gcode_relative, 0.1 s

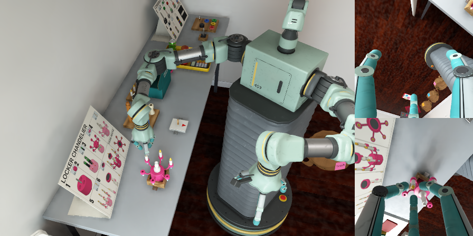R 567 -285 166, 0 0 -100, -51 86 0, 27, tips 0 -21 146, 18 11 147, -20 11 146. L 555 259 402, 0 0 -100, 0 -100 0, 142, tips 0 82 147, 71 -41 147, -71 -41 147. Base. Camera 1043 420 1236, -48 -50 -72, -70 71 -2

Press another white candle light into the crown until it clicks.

T1 G91 G1 X-12.4 Y-16.6 Z7.4 A-0.1 B0.2 C-0.2 S29.6
